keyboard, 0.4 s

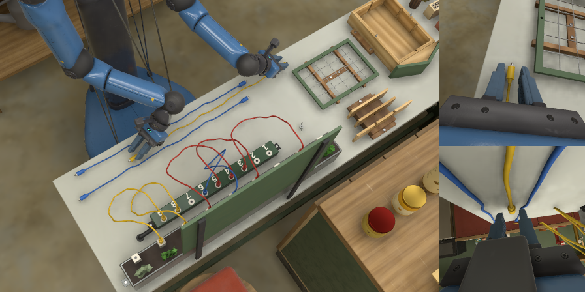R -189 1589 607, -56 65 -52, 69 0 -73, 26. L 313 1587 967, 62 64 44, 58 0 -81, 26. Base. Camera 1620, 5 93 37, 100 -6 0

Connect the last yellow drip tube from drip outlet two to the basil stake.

R> a2 f11 s2 L> d2 f13 w1
